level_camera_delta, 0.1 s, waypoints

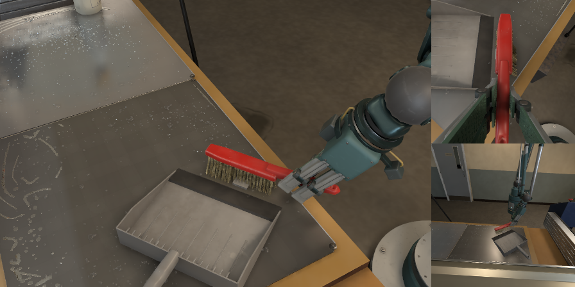R 157 660 574, -42 88 23, 46 -1 89, 21. Camera 714, -1 69 72, 100 1 0

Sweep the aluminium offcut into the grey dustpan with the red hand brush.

R495495489499500500480
